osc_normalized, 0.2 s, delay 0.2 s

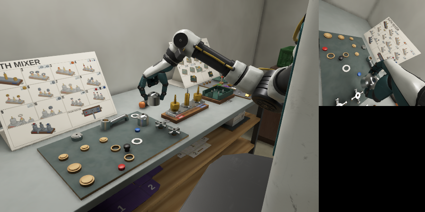R 490 -407 150, -1 0 -100, 88 47 -1, 41, tips 15 19 124, 24 74 125, 6 75 125, -10 42 56, -22 42 51. Base. Camera 79 219 434, 48 -78 -39, -85 -53 2

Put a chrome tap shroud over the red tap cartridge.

[-0.019, -0.277, 0.079, 0.000, 0.000, 0.000, 0.45, 0.000, 0.000, 0.000, 0.000, 0.000, 0.000, 0.000, 0.000, 0.000, 0.000, 0.000, 0.000, 0.000, 0.000, 0.000, 0.000, 0.000, 0.000]
